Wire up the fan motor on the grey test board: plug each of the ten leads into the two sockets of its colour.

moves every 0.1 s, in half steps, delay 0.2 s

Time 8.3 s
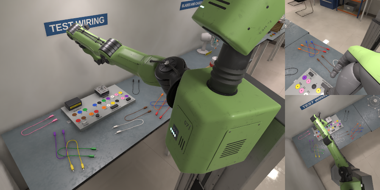C538 R440638503498587550589524462014t515526624i515567625m506543574r490540567e472591441

B501500564
B501500560
R502498500 B501500554
B501500549
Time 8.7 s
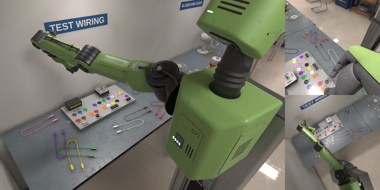C538 R409638475488587548595524481014t515526624i515567625m506543574r490540567e453591420

B501500544
R501500502 B501500539
B500500532
B500500526
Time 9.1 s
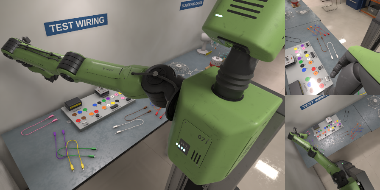C538 R392638452481587546597524495014t515526624i515567625m506543574r490540567e442591403

B500500520
R501500502 B501500514
R501500502 B500500507
hold
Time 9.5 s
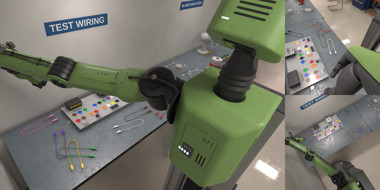C538 R384638439478587545597524502014t515526624i515567625m506543574r490540567e438591393

hold
hold
hold
hold
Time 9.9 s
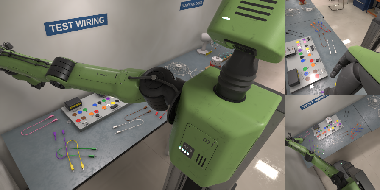C538 R383638439477587544597524503014t515526624i515567625m506543574r490540567e437591392

hold
R500504500
R502510500e500510500
R500516498e500520500
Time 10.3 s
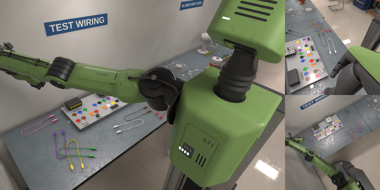C538 R383638439477587544597524503014t515526624i515567625m506543574r490540567e437591392

R500524498e500528500
R500530500e500532500
R500538500e500538500
R502544500e500542500
